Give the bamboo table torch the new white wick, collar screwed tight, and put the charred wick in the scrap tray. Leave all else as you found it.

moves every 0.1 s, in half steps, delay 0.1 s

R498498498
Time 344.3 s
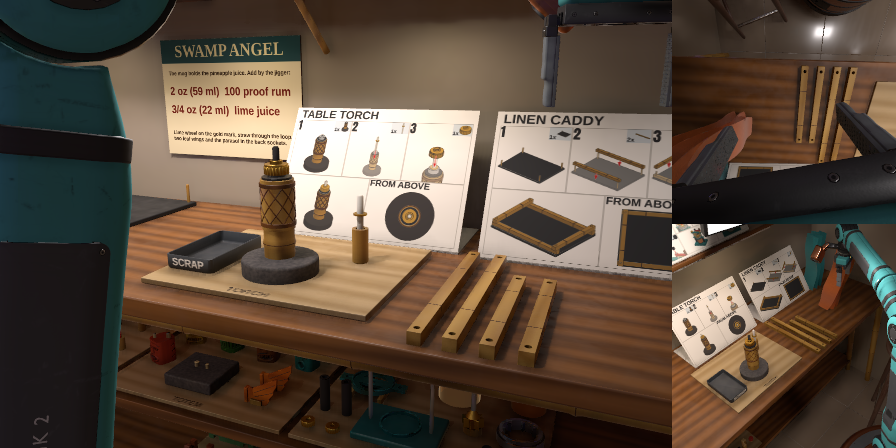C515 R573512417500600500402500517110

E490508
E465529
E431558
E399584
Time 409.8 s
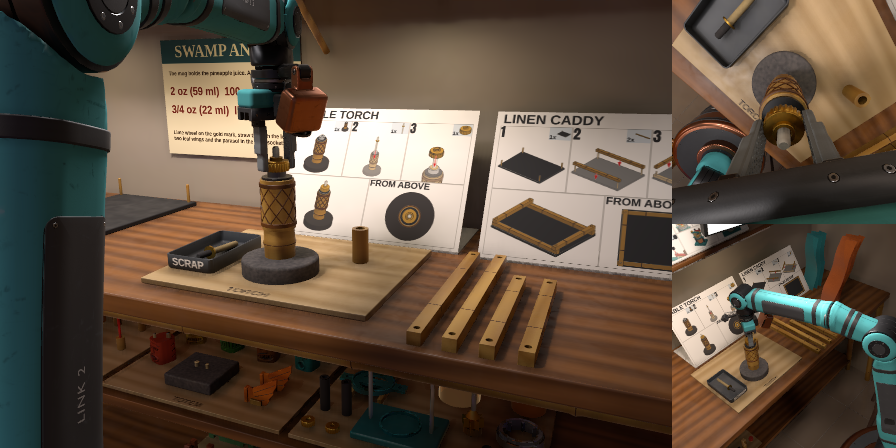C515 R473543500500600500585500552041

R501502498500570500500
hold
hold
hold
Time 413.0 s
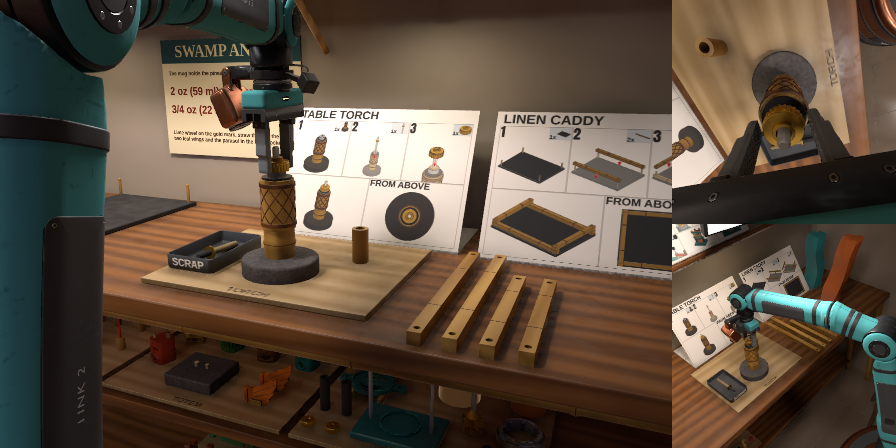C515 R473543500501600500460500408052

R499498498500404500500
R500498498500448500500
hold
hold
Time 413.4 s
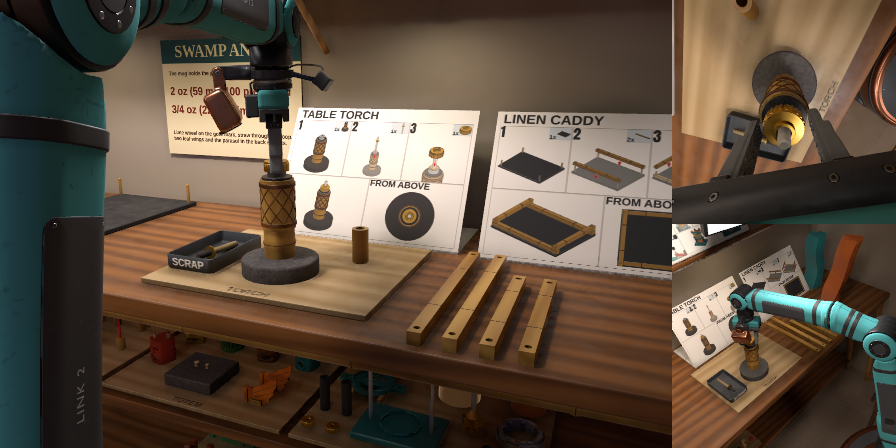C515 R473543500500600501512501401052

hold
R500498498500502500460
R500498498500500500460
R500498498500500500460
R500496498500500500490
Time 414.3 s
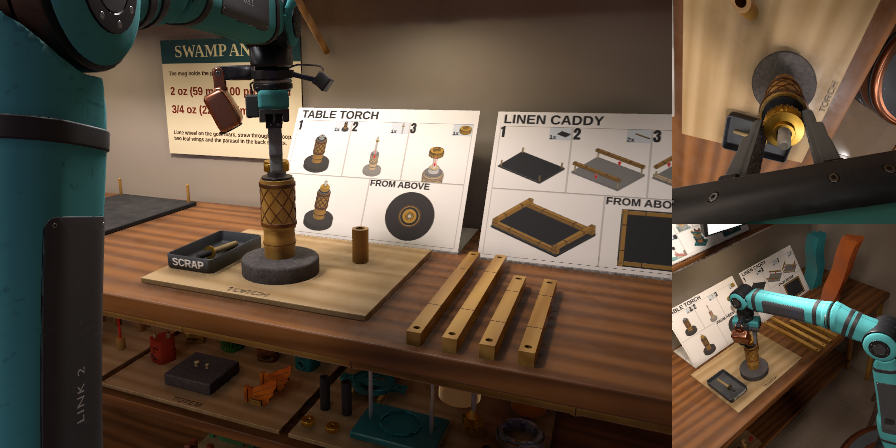C515 R473543500500600500506500400041

R500498498500630500500
R499498498500632500500
R499498498500632500500
R499498498501632502500
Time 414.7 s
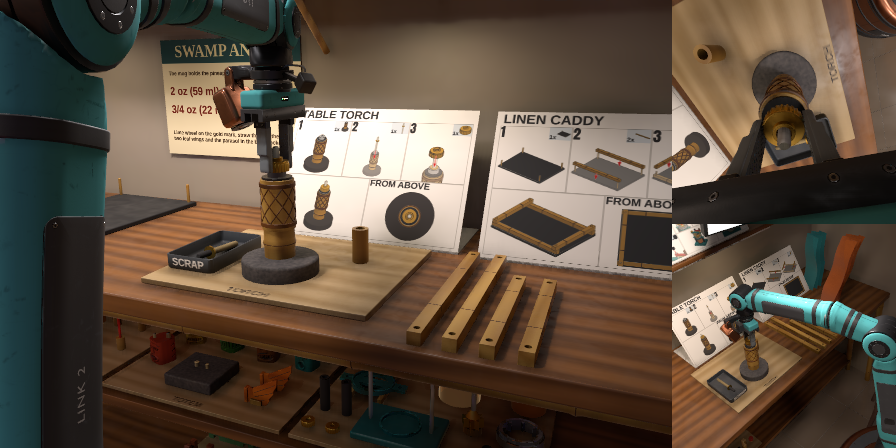C515 R473543500500600500436500423041

R500498497502634501500
R501498498500634500500
R501498498500634500500
R500498498500632500500
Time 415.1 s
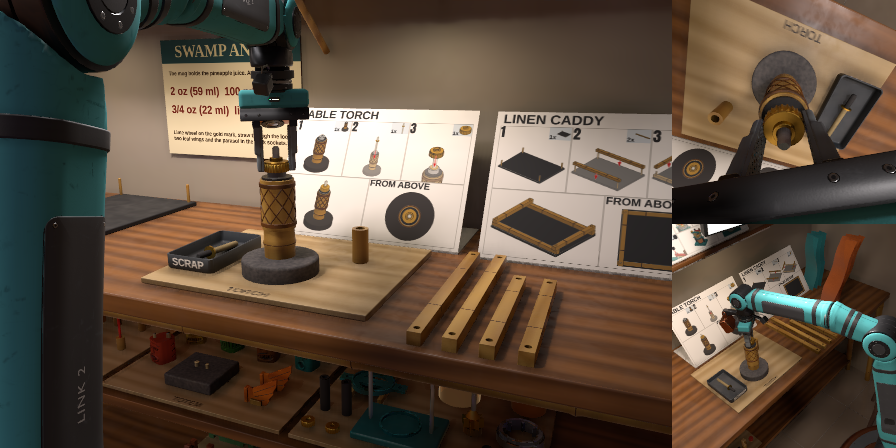C515 R473543500500600500400500495041

R500498498500632500500
R499498498500632500500
R499498498500634500500
R499498499500634500500
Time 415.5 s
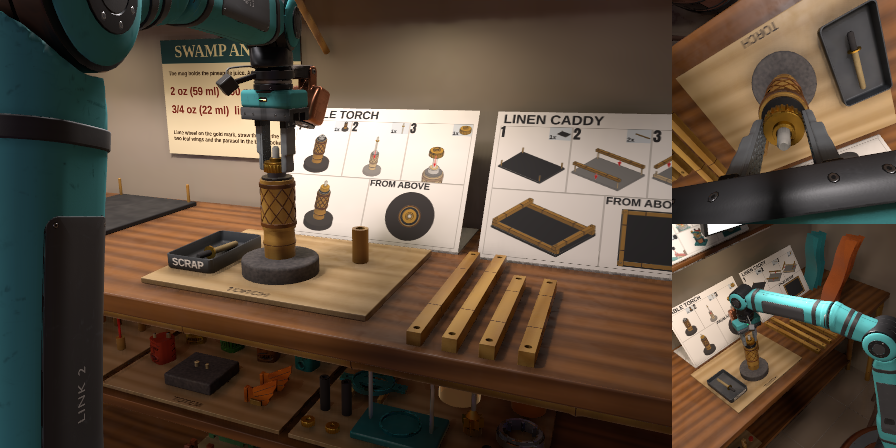C515 R473543500500600500429500570041

R499498497500634500500
R501498498500632500500
R500498498500632500500
R500498498500634500500
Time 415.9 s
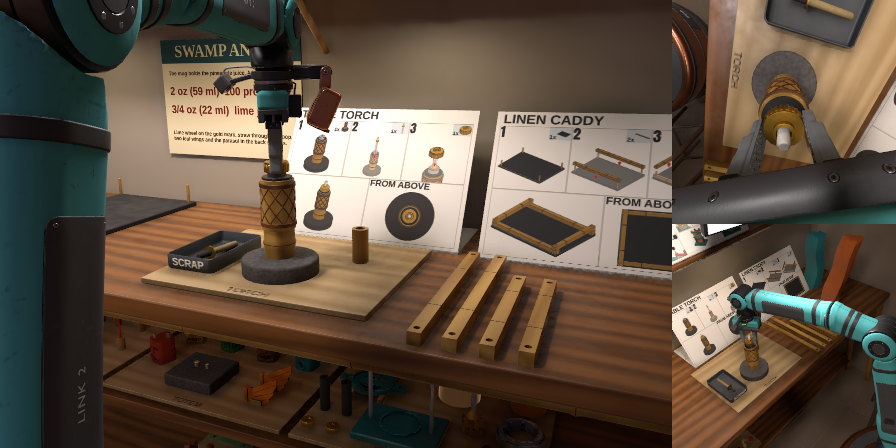C515 R473543500500600500504500600041

R500498498500634500500
R499498498500634500500
R499498498500632500500
R500498497500632500500
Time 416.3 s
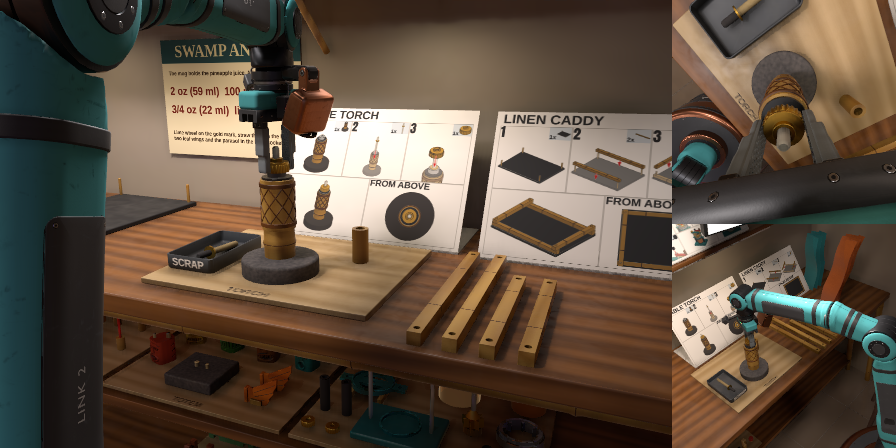C515 R473543500500600500576500564041

R501498498500600500500
R501498498500556500500
hold
hold
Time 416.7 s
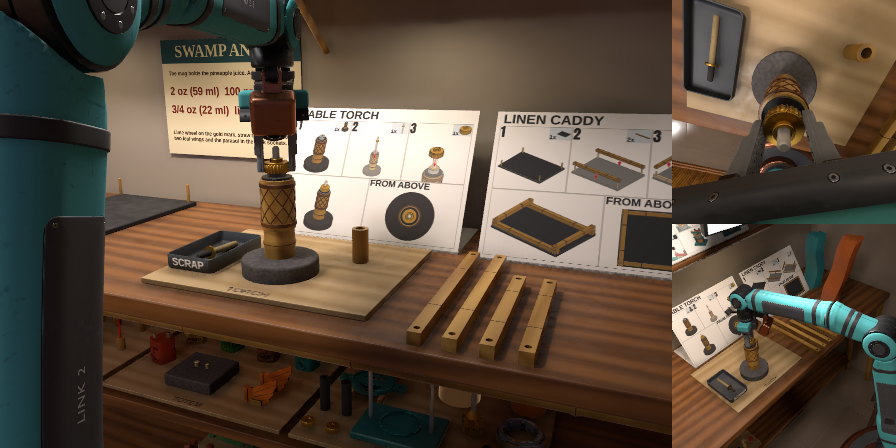C515 R473543500500600500600500506041

hold
R500498498500500500511
hold
hold
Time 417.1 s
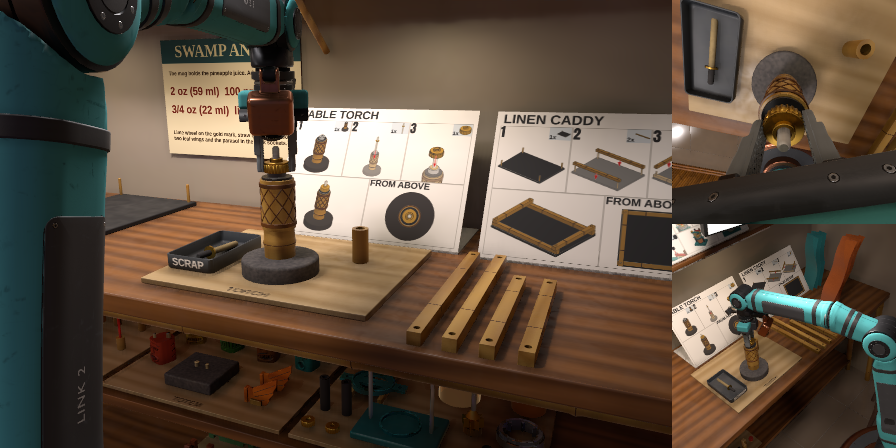C515 R473543500500600500600500504051

hold
R498496498500498500500
R498496498500466500500
R500498498500422500500
R500498498500386498500
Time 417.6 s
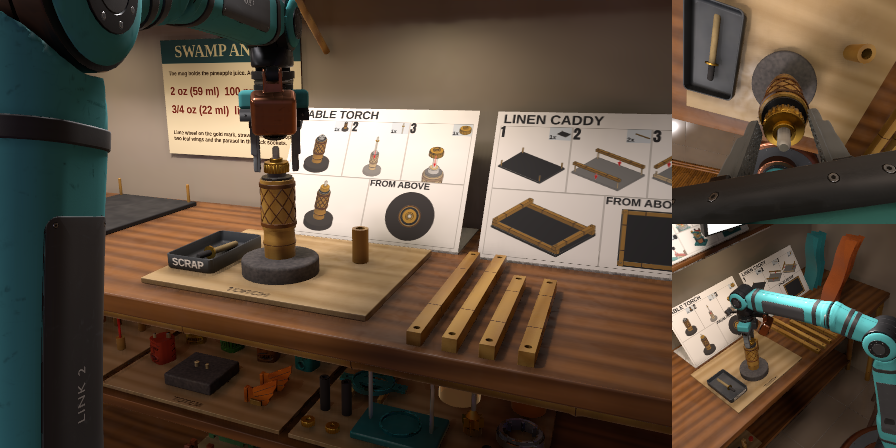C515 R473543500500600500599500515052

R500498498500370498500
R498498499500368500500
R498498499500366500500
R499498499500368500500
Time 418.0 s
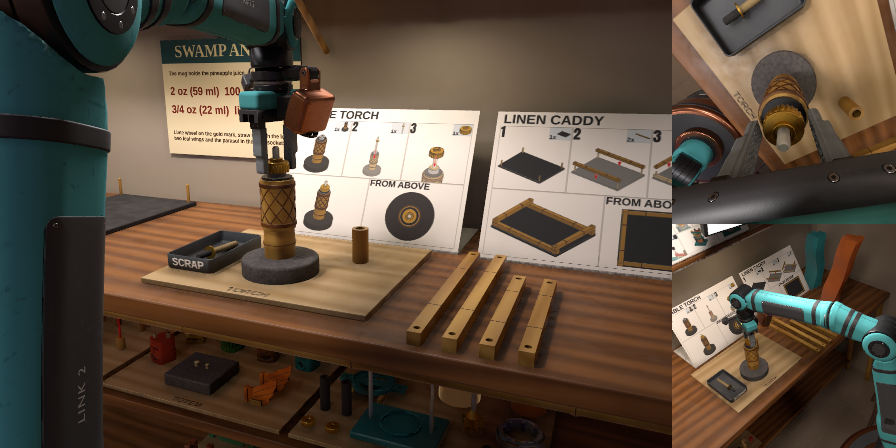C515 R473543500500600500559500581052

R501496497502366499500
R499496498500368500500
R500498498500368500500
R500498498500368500500
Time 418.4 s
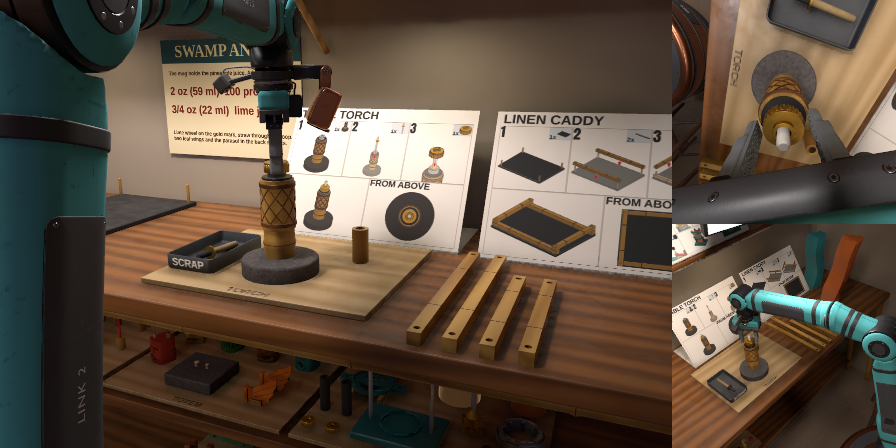C515 R473543500500600500480500598052

R501498498502366501500
R499496497502366501500
R500498497500366500500
R499498498500368500500
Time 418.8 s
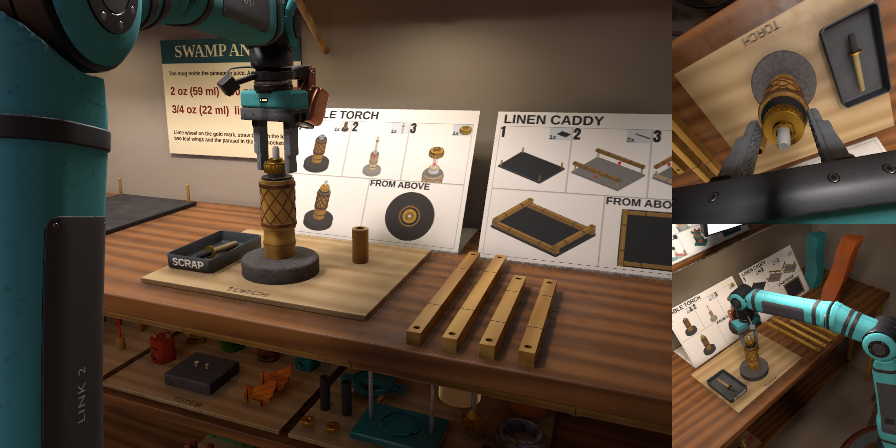C515 R473543500500600500414500551052

R499498498500368500500
R500498498500368500500
R500498498500366500500
R500498498500366500500
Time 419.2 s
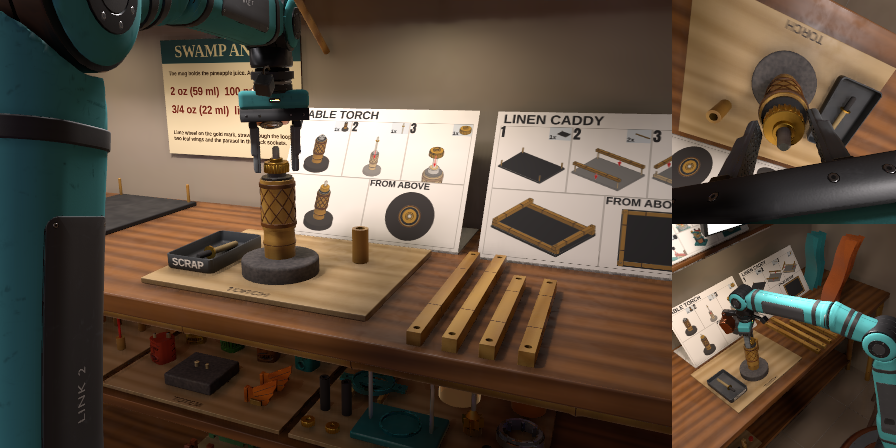C515 R473543500500600500404500472052

R499496497500368500500
R499496497500370500500
R500496497500400500500
R501498497500444500500
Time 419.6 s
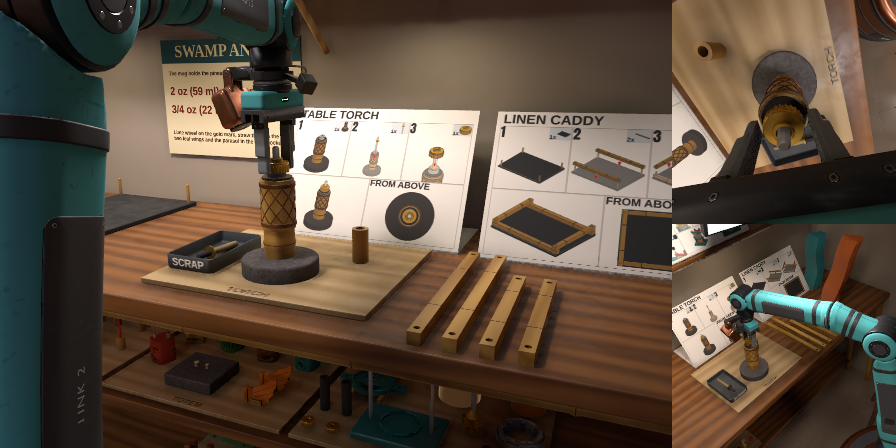C515 R473543500501600500455501411052

hold
R499498498
hold
R499498498500500500460
R499498498500500500460
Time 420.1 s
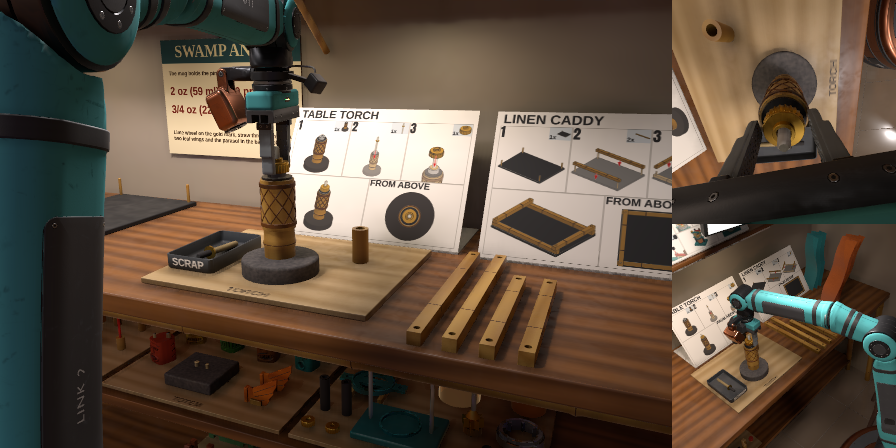C515 R473543500501600500469501405052

R499498498500500500460
R499498498500500500490
R499498498500502500490
R499498498500534500490
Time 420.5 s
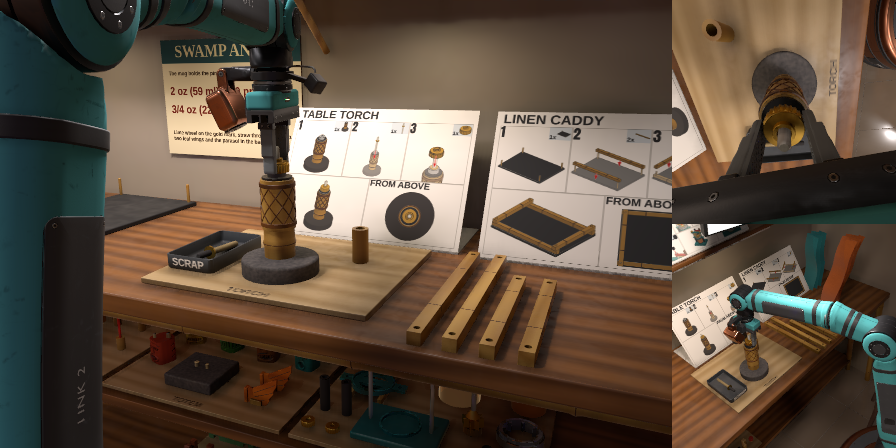C515 R473543500501600500469500405041

R499498498501578502500
R499498498501614502500
R499498498500628500500
R499498498500632500500
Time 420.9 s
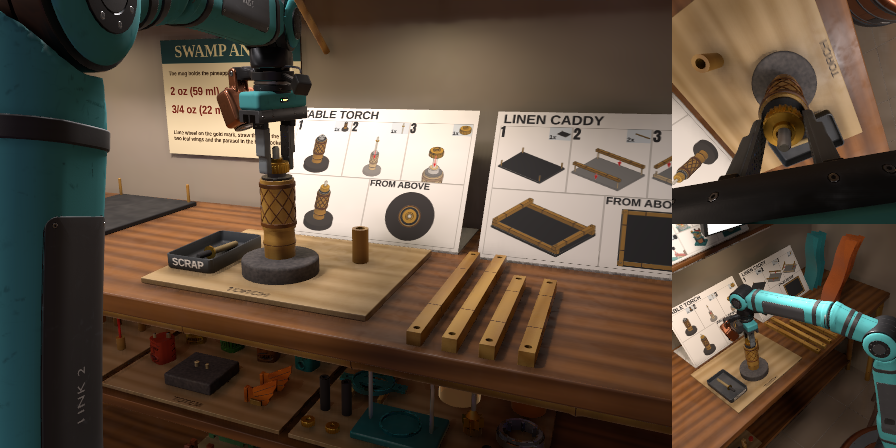C515 R473543500500600500428500430041

R498498499500634500500
R501498498500634500500
R501498498500634500500
R500498498500632500500
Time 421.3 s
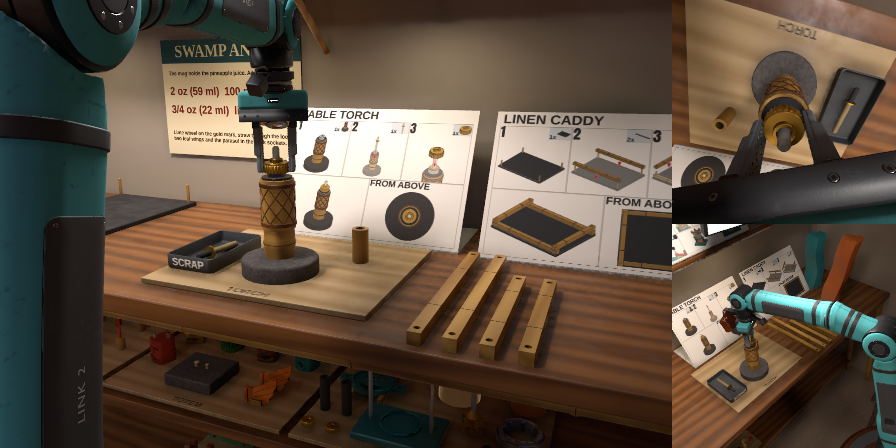C515 R473543500500600500400500506041

R500498498500632500500
R499498498500632500500
R499498498500634500500
R499498499500634500500
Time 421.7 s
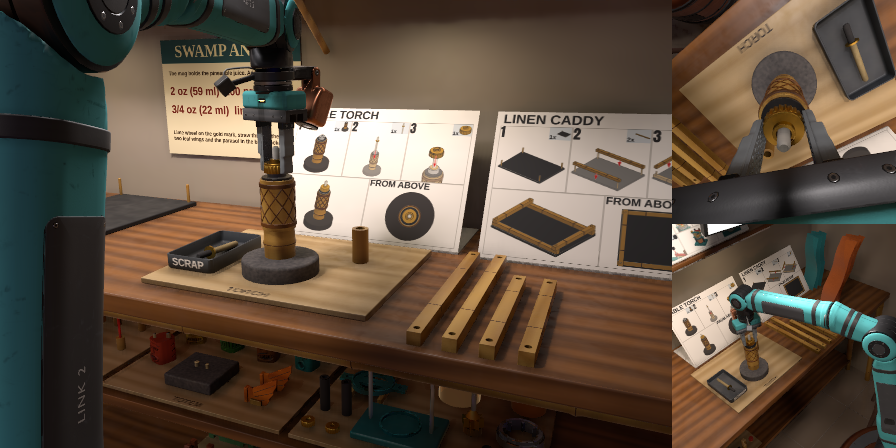C515 R473543500500600500436500577041

R501498498500634500500
R501498498500632500500
R500498498500632500500
R500498498500632500500
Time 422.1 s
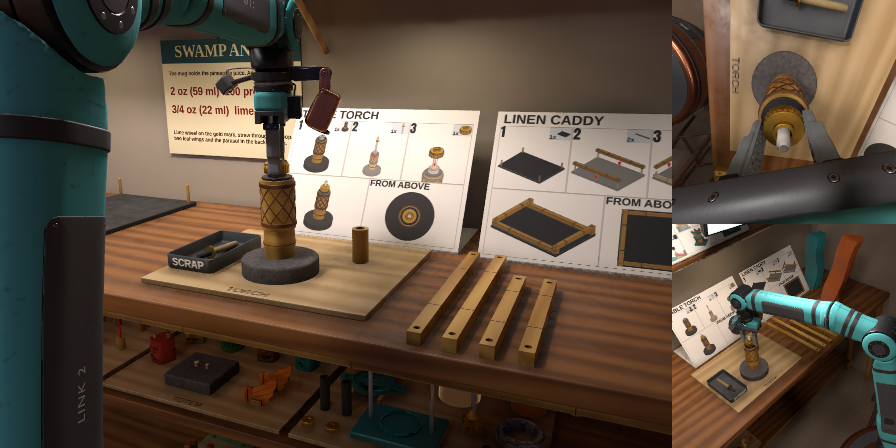C515 R473543500500600500514500599041

R500498498500634500500
R499498498500634500500
R500498497500634500500
R500498497500632500500
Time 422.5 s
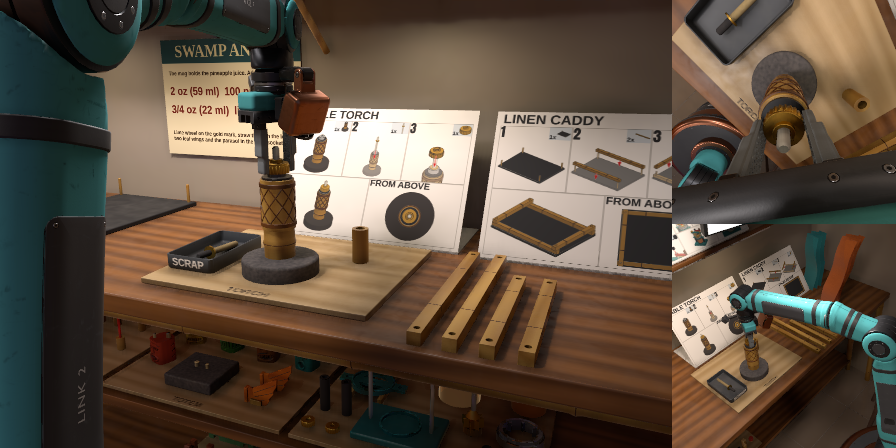C515 R473544500500600500583500556041

R501498498500600500500
R501498498500554500500
R500498498500518500500
hold
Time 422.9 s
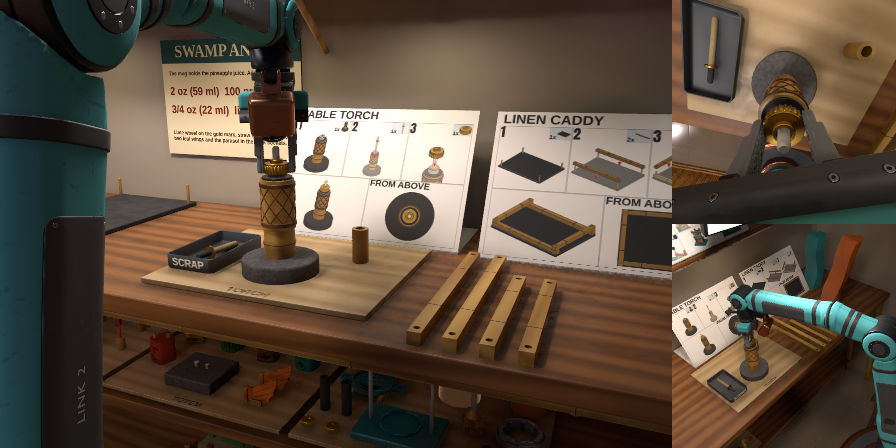C515 R473544500500600500600500505041

hold
R500498498500500500511
hold
hold
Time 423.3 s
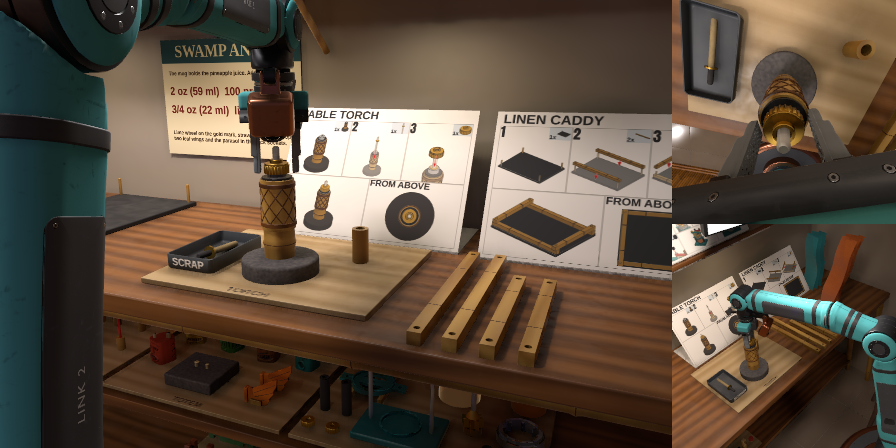C515 R473544500500600500600500505052

R498498498500468500500
R498498498500424498500
R500498498500388498500
R500496498500374500500
